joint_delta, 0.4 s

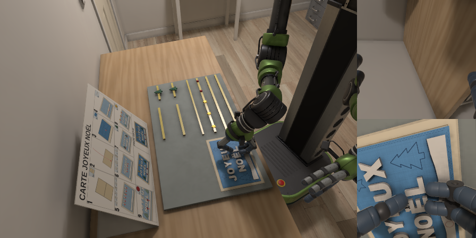R joints -44 23 84 -39 -91 -116, 521 112 21, 2 -1 -100, -89 45 -2, 18, tips 0 -18 129, 12 18 131, -12 16 130. L joints 35 -10 134 18 -99 -31, 492 371 144, 94 -5 -34, -34 2 -94, 126, tips 0 75 145, 12 -74 147, -12 -74 147. Torso joints 611. Base. Camera 869 469 776, -25 -61 -76, -88 47 -9

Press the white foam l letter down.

R500501504500496497503t500498500i500501499m500503501 Lt500500500 B500500500
